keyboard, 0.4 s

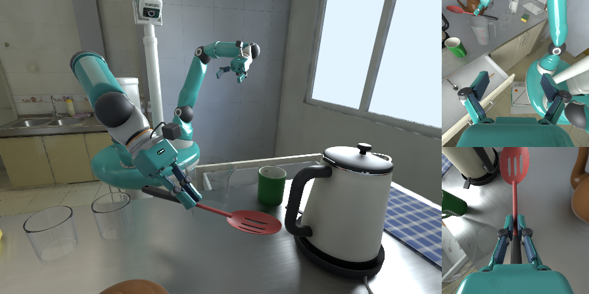R -59 255 373, 65 73 -23, -48 15 -86, 8. L 29 55 973, -52 51 -68, -83 -12 54, 96. Camera 525, 0 36 93, 100 -1 0

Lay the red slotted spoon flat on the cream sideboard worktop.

R> d14 f60 s33 k2 e1 j4 x8
